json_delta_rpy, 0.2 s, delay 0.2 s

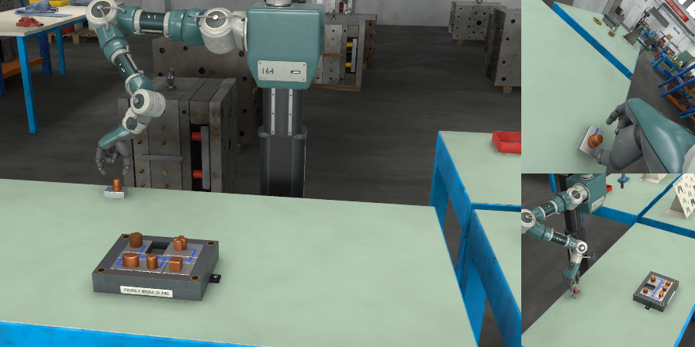R 245 -434 77, -1 0 -100, 9 -100 0, 29, tips 15 16 124, 16 78 126, 7 43 74, -10 41 65, -22 39 59. Base. Camera 1720 230 698, -92 -15 -37, -17 99 1

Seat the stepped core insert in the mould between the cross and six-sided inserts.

{"arm": {"position": {"x": 0.2, "y": 0.1, "z": -16.6}, "grip": 0.18, "thumb": {"thumb_x": 0.1, "thumb_y": 2.4, "thumb_z": 0.0}, "index": {"index_x": 0.0, "index_y": -4.6, "index_z": 0.0}}}
